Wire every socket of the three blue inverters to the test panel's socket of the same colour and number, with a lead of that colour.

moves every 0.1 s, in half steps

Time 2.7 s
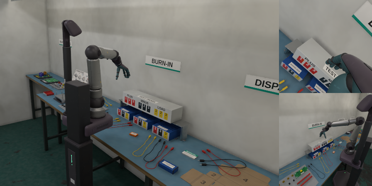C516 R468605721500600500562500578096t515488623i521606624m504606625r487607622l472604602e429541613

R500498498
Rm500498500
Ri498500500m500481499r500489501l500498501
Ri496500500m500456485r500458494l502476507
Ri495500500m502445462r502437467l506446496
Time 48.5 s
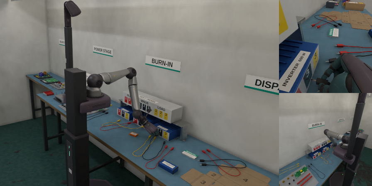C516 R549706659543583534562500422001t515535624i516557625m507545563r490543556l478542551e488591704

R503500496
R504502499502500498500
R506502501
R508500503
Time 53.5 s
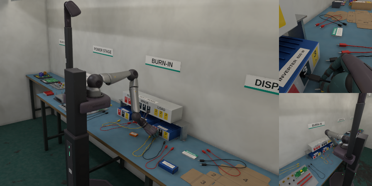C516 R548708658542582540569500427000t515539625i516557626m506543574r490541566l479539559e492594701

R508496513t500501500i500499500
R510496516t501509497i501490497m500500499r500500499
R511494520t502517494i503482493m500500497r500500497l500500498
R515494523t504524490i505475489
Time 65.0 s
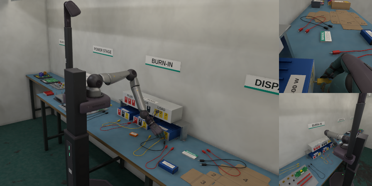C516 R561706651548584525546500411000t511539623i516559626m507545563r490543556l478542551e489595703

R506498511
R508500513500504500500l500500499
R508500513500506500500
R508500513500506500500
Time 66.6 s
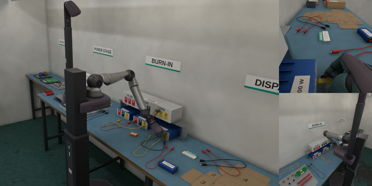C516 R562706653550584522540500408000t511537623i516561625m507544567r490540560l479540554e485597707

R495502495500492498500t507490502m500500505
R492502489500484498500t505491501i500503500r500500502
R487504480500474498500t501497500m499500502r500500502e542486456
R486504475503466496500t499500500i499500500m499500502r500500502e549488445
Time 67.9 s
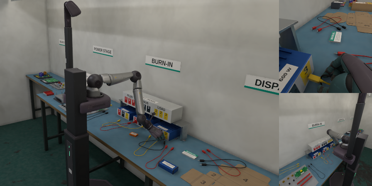C516 R558708648541582539569500427009t516530625i516564625m506543574r490540566l479539559e498595692

hold
hold
Rt500506500i500495500
R498498500
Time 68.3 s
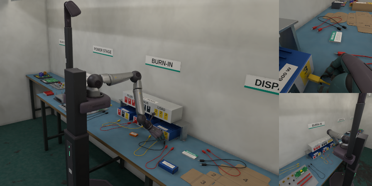C516 R558708648541582540569500428006t515532625i515562626m506543574r490540566l479539559e498595692

Rt500506500i501494500
Rt500506500i501494500
Rt500505500i501494500
Rt499506500i500494500
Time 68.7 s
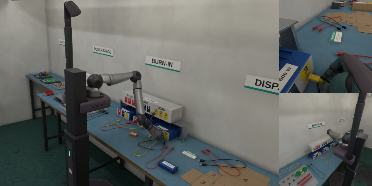C516 R558708648541582540569500428000t515538625i516556626m506543574r490540566l479539559e498595692

Rt500501499i501493499
Rt500500499i501492498
Rt501505499i501495499
Rt501515496i502488496m500500499r500500499l500500499
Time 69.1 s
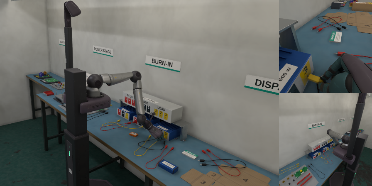C516 R558708648541582540569500428000t515537625i516554626m506543574r490540566l479539559e498595692

Rt502523492i504480492m500500497r500500497l501500498
Rt503528488i505475488l501500497
Rt503527489m500500497r500500497
Rm500500497r500500497l501500497
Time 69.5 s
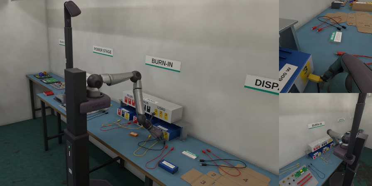C516 R558708648541582540569500428000t515540625i516553626m506543571r490540563l479539556e498595692

R499498504m500500497r500500497
R503498507m500500497r500500497l500500498
R506498511m500500497r500500497l500500498
R512498516
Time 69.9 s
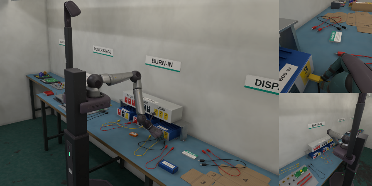C516 R558708648541583539569500427000t515540625i516553626m506543567r490540559l479539553e498595692

R515496521m500500497r500501498l500501498
R516496525
R520494528
R521496532m500501498r499501499l500501499
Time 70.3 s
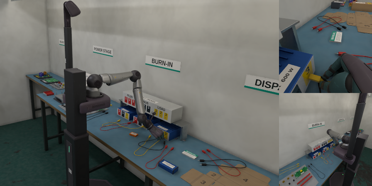C516 R559708649541583538568500427000t514540625i516554626m506543564r491541558l479540552e498594692

R520496530
hold
Rm500501499r500501499l500501499
hold
R518494525
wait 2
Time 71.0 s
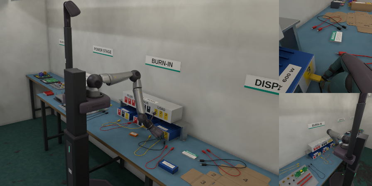C516 R559708649540583538568500427000t514542624i516555626m506545562r490542556l478542551e497594693

R511494520t504523490i505474488r500501500
R504494513t503514494i503482493m500500502r500500501l500499501
R499494506t502497499i501499498m500499506r500499506l500499503
R494494501t501485500i499511499m500497508l501497506
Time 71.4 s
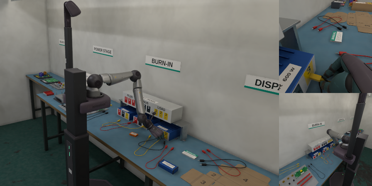C516 R559708649541583539569500427000t514541623i516557626m506544566r490541559l478540553e498594693

R494496501t502483501i499513499m500499508r500499504l501498507
R492492499t500482501i499512499r500500502e497500504
R485480490t500485501i500509499m500500502r500500502e498490502
R477462480t500487501m500500502r500500502l500500501e498470500
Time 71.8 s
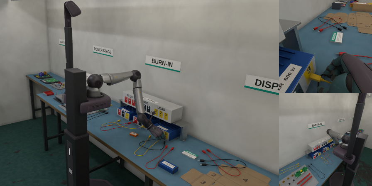C516 R558706649541582540569500428018t515524624i515571625m506543573r490541563l479539559e498594693

R465442464t500490501r500500502l500500501e502454490
R460432447t500508499i500495500m500500501
R477440419500494500500t501522496i502486498m500500497r500500499l501501498
R503456397502488500500t500505500i500498501m500500501r500499502l500501500
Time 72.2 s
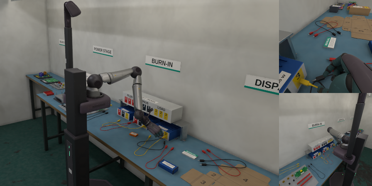C516 R553696640541582540570500429006t516533623i516564624m506543572r490541564l479539558e499586690

R533474384502482500500t500501500i500500501m500500501r500499502e554498395
R552488381502480500500t499492502i498505502r500500502
R561498388500480500500i499501500
R563506399500482498500
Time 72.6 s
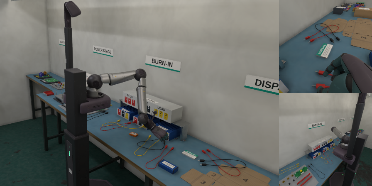C516 R561694621535582545578501437014t515527624i515568625m506543574r490540566l478540559e507586671

R560518417500484498500e529544409
R554530440500486498500
R542538468
R530538489498496500500
